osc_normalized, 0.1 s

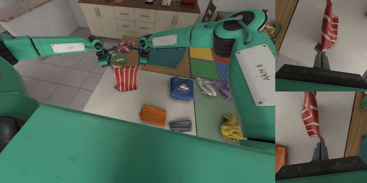R 649 116 998, -2 22 -98, 97 25 4, 2. L 592 318 996, 8 -19 -98, -97 -26 -3, 2. Base. Head 12 58. Camera 124 17 1503, 51 11 -85, 21 -98 0

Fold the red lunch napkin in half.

[-0.035, -0.012, 0.044, 0.000, 0.000, 0.000, 1.00, -0.037, -0.007, 0.047, -0.001, -0.009, -0.001, 1.00, 0.000, 0.000, 0.000, 0.000, 0.000]
